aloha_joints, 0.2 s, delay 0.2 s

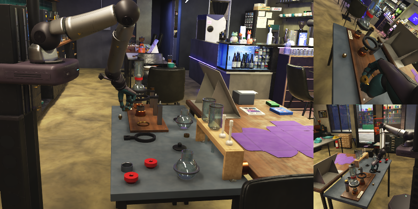R joints 4 73 42 122 17 -34 -74, 339 290 110, 0 0 -100, 49 87 0, 19, tips 15 32 124, 24 66 125, 6 67 125, -10 43 56, -22 42 51. Torso joints 825. Base. Camera 597 -1229 544, -6 96 -26, 100 7 3
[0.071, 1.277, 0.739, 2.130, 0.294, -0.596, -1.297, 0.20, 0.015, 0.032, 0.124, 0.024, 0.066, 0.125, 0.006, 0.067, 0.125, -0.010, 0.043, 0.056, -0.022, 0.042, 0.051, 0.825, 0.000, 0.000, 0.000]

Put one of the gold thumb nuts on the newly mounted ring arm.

[-0.193, 1.072, 0.624, 1.813, 0.501, -0.106, -1.413, 0.04, 0.015, 0.043, 0.121, 0.023, 0.061, 0.124, 0.006, 0.060, 0.123, -0.010, 0.043, 0.056, -0.021, 0.041, 0.051, 0.824, 0.000, 0.000, 0.000]
